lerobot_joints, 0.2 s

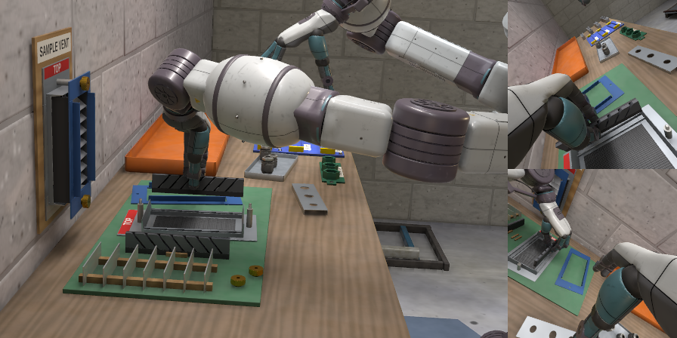R joints 146 34 -79 112 77 -96 75, 700 -17 258, 0 0 -100, 100 0 0, 119, tips 21 -14 152, 30 130 154, 6 130 155. L joints -47 145 90 62 128 -77 -63, 897 153 92, -1 -5 -100, -1 100 -5, 4, tips 21 -44 153, 30 -68 155, 6 -69 154. Torso joints 270. Base. Camera 757 1595 512, 1 -96 -26, -100 -3 5
{"right_j1.pos": 146.0, "right_j2.pos": 34.5, "right_j3.pos": -78.9, "right_j4.pos": 111.6, "right_j5.pos": 76.8, "right_j6.pos": -96.1, "right_j7.pos": 75.0, "right_grip.pos": 100, "right_thumb_x.pos": 21.3, "right_thumb_y.pos": -13.5, "right_thumb_z.pos": 151.9, "right_index_x.pos": 30.0, "right_index_y.pos": 129.6, "right_index_z.pos": 153.6, "right_middle_x.pos": 5.7, "right_middle_y.pos": 130.3, "right_middle_z.pos": 154.5, "left_j1.pos": -47.2, "left_j2.pos": 145.5, "left_j3.pos": 90.4, "left_j4.pos": 62.2, "left_j5.pos": 128.2, "left_j6.pos": -77.2, "left_j7.pos": -63.5, "left_grip.pos": 3, "left_thumb_x.pos": 21.5, "left_thumb_y.pos": -44.4, "left_thumb_z.pos": 153.0, "left_index_x.pos": 29.7, "left_index_y.pos": -68.3, "left_index_z.pos": 154.6, "left_middle_x.pos": 6.3, "left_middle_y.pos": -69.3, "left_middle_z.pos": 154.1, "t1.pos": 269.6, "forward.pos": 0.0, "left.pos": 0.0, "turn_left.pos": 0.0}

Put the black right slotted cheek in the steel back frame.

{"right_j1.pos": 146.0, "right_j2.pos": 34.5, "right_j3.pos": -78.8, "right_j4.pos": 111.6, "right_j5.pos": 76.8, "right_j6.pos": -96.1, "right_j7.pos": 75.0, "right_grip.pos": 100, "right_thumb_x.pos": 21.2, "right_thumb_y.pos": -13.5, "right_thumb_z.pos": 151.9, "right_index_x.pos": 30.0, "right_index_y.pos": 129.5, "right_index_z.pos": 153.6, "right_middle_x.pos": 5.7, "right_middle_y.pos": 130.2, "right_middle_z.pos": 154.5, "left_j1.pos": -47.7, "left_j2.pos": 145.2, "left_j3.pos": 90.1, "left_j4.pos": 62.7, "left_j5.pos": 128.0, "left_j6.pos": -76.3, "left_j7.pos": -63.5, "left_grip.pos": 0, "left_thumb_x.pos": 23.5, "left_thumb_y.pos": -62.8, "left_thumb_z.pos": 147.1, "left_index_x.pos": 28.9, "left_index_y.pos": -55.6, "left_index_z.pos": 150.5, "left_middle_x.pos": 5.9, "left_middle_y.pos": -64.2, "left_middle_z.pos": 152.2, "t1.pos": 269.7, "forward.pos": 0.0, "left.pos": 0.0, "turn_left.pos": 0.0}
